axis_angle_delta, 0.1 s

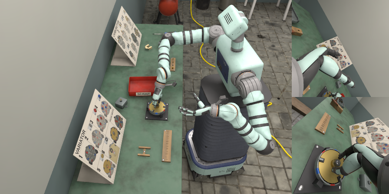R 508 64 69, 0 -1 -100, 65 76 -1, 19, tips 12 18 105, 13 61 105, 6 36 62. L 408 316 347, 57 -81 15, -81 -53 26, 81, tips 13 10 103, 18 -89 104, 3 -89 105. Base. Camera 710 1135 1290, -9 -68 -73, -99 15 -3

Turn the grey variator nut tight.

right position: 0.1 0.1 0.1; rotation: 0.02 0.01 1.00 23.8; gripper: 1.9; thumb: 0.0 0.0 0.0; index: 0.0 0.0 0.0; middle: 0.0 0.0 0.0
left position: 0.0 0.0 0.0; rotation: -0.86 -0.37 0.35 0.1
base: 0.0 0.0 0.0
